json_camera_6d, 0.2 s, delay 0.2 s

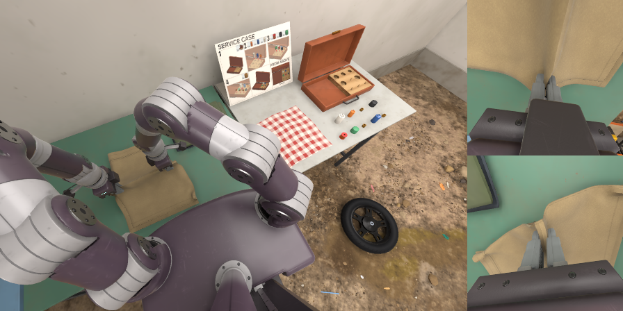R -269 43 759, -3 42 91, 46 81 -36, 12. L -447 131 713, -2 43 90, 46 80 -37, 7. Base. Camera 777, 0 -46 -89
{"right": {"position": [-0.269, 0.043, 0.759], "rotation": [0.886, -0.409, 0.218, 0.462, 0.811, -0.359], "gripper": 0.012}, "left": {"position": [-0.447, 0.131, 0.713], "rotation": [0.886, -0.409, 0.219, 0.463, 0.805, -0.372], "gripper": 0.007}, "base": [0.000, 0.000, 0.000]}

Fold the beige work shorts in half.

{"right": {"position": [-0.269, 0.024, 0.728], "rotation": [0.886, -0.408, 0.219, 0.460, 0.830, -0.315], "gripper": 0.007}, "left": {"position": [-0.448, 0.113, 0.682], "rotation": [0.886, -0.412, 0.214, 0.463, 0.825, -0.325], "gripper": 0.006}, "base": [0.000, 0.000, 0.000]}
